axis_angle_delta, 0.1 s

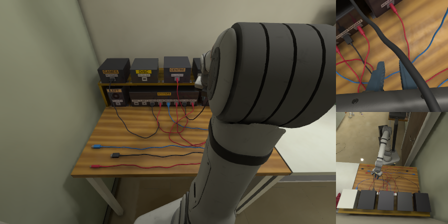R 452 -261 961, 25 -29 -93, -77 -64 -1, 25. Base. Head -21 41. Camera 2 120 1359, 70 -27 -66, -36 -93 0

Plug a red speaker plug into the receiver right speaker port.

position: -2.5 -1.6 -0.7; rotation: 0.00 0.00 -1.00 9.5
base: 0.0 0.0 0.0
